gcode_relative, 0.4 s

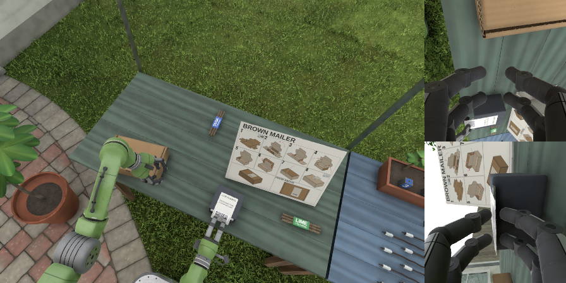R 534 -123 75, 100 0 -9, -9 0 -100, 9, tips 18 -11 147, 18 13 146, -18 13 146, -18 -12 147. L 590 170 151, 24 -33 -91, 97 8 23, 22, tips 19 19 147, 18 -19 146, -18 -19 146, -18 19 147. Base. Camera 332 -142 1079, 45 17 -88, 40 -92 3

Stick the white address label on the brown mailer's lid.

T1 G91 G1 X-0.1 Y-0.4 Z1.3 A-0.3 B0.5 C0.0 S0.1
T1 M100 (thumb) 1.0 4.6 0.0
T1 M100 (index) 0.0 -4.9 0.1
T1 M100 (middle) 0.0 -4.3 0.1
T1 M100 (ring) 0.0 5.5 0.1
T2 G91 G1 X0.0 Y0.0 Z0.0 A0.0 B0.0 C0.0 S22.6
